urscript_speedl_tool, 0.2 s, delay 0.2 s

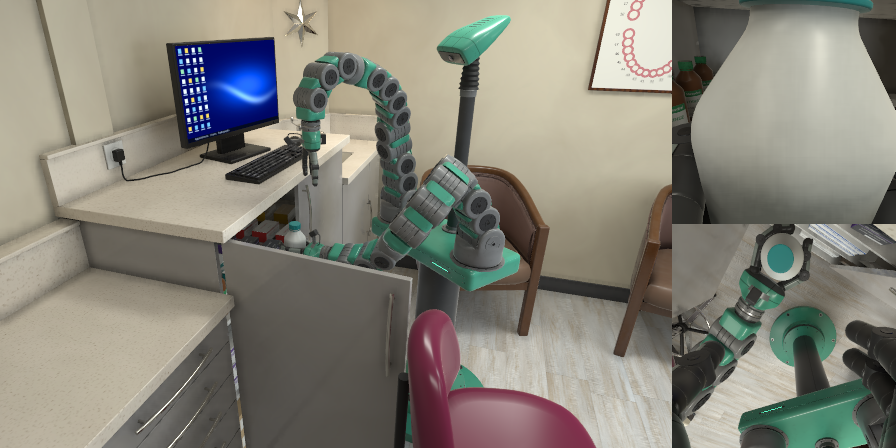R -79 467 1399, -1 100 -1, -23 1 97, 89, tips 0 -53 146, 12 52 147, -12 53 147. L -180 713 1397, -91 0 41, 41 0 91, 22, tips 0 27 143, 12 -12 144, -12 -12 144. Camera 1641, 0 41 91, 100 0 0

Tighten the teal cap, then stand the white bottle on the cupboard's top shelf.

speedl(in_tool([-0.112, 0.199, -0.017, 0.00, 0.00, 0.00]), a=5) # right
rq_move(73) # right
set_thumb([0.000, 0.000, 0.000]) # right
set_index([0.000, 0.000, 0.000]) # right
set_middle([0.000, 0.000, 0.000]) # right
speedl(in_tool([-0.083, 0.112, 0.146, 0.01, -0.02, -0.01]), a=5) # left
rq_move(241) # left
set_thumb([0.000, 0.000, 0.000]) # left
set_index([0.000, 0.000, 0.000]) # left
set_middle([0.000, 0.000, 0.000]) # left
